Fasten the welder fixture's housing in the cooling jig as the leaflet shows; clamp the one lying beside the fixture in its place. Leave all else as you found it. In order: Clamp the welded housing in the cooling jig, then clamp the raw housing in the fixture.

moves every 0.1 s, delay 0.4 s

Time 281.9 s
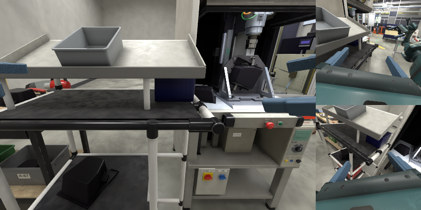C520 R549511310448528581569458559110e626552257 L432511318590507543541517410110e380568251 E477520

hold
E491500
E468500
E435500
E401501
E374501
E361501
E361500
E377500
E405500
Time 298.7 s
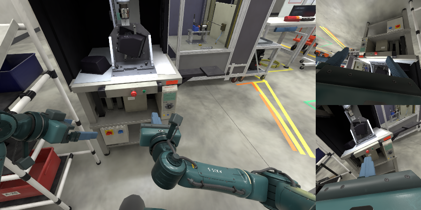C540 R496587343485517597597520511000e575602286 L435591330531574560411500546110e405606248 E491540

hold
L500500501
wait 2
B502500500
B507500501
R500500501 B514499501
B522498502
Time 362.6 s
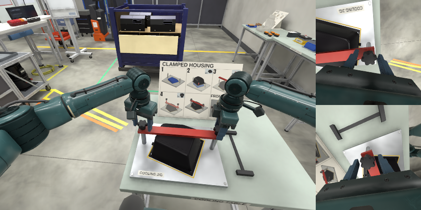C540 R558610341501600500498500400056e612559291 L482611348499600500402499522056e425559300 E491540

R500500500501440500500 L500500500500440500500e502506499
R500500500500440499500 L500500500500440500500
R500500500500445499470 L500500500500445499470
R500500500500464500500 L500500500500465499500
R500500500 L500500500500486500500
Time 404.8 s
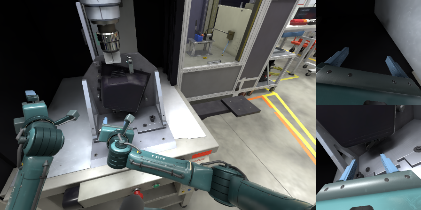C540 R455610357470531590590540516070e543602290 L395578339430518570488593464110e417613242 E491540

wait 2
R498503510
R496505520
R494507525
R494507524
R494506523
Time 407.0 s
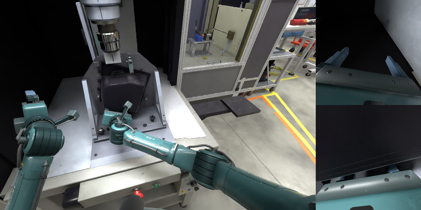C540 R449613380470526592590539518070e533593297 L395578339430518570488593464110e417613242 E491540

R483490494506496491500
R479491493503498494500
R483494494501499497500
R487494495
R498497497
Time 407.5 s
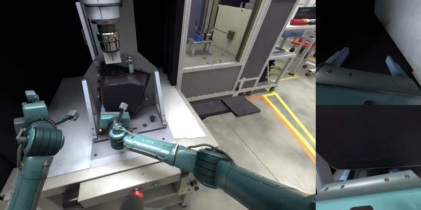C540 R445607378465513593592523532070e532591298 L395578339430518570488593464110e417613242 E491540

R508500496
R515500479500499506500
R519499460499503512500
R518498450498505515500
R518496449498505513500
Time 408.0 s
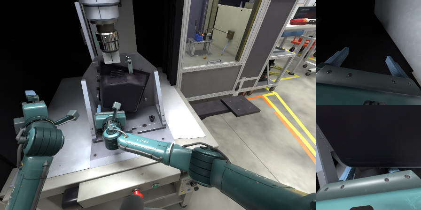C540 R444607377466514593593519532071e533591298 L395578338430518569488593464110e417613242 E491540

R520495452500503504500
R523494457502501493500e525511489
R524494462502499486500e525505495
R521495468502499484500e521503497
R513497480501499489500
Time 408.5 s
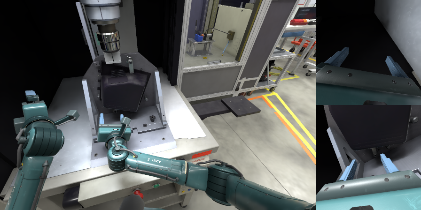C540 R453605356468509594589537527070e545604288 L395578339430518570488593464110e417613242 E491540

R506500493
hold
hold
hold
hold
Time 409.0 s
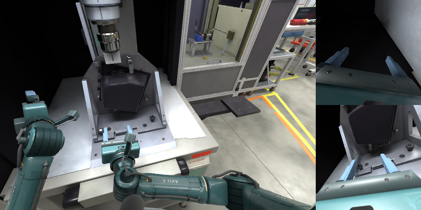C540 R462602340468513594594518529070e553605286 L395578339430518570488593464110e417613242 E491540

hold
R499501499
hold
hold
hold
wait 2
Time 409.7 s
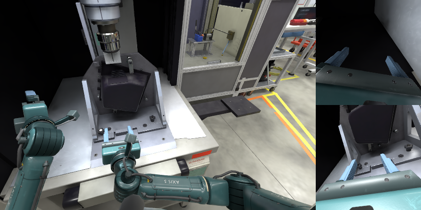C540 R462603340469513594594517529070e553606286 L395578339430518570488593464110e417613242 E491540

hold
hold
hold
hold
hold
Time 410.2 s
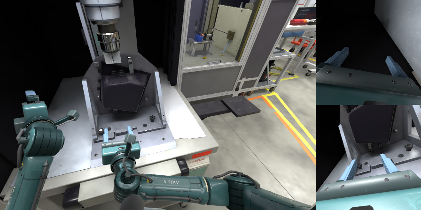C540 R462603339469513594594517529070e553606286 L395578339430518570488593464110e417613242 E491540

hold
hold
hold
hold
hold
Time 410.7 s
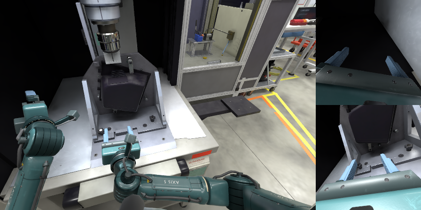C540 R462603339469513594594517529070e553606286 L395578339430518570488593464110e417613242 E491540

done
